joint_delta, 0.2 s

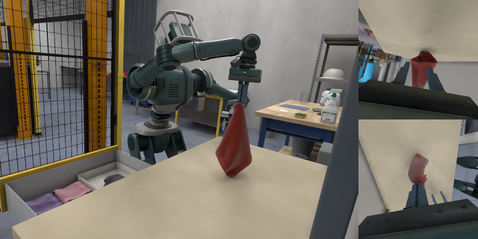R joints 114 12 -95 58 -70 103 -61, 540 -69 454, 0 0 -100, -94 -33 0, 3. L joints 50 61 -66 133 -127 34 17, 412 65 277, 46 -74 -48, 85 53 0, 44. Torso joints 376. Base. Camera 1024 -820 568, -72 65 -24, 66 75 8

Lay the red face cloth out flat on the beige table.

R489502497509494487502497 L507499489499486495511500 B500500500
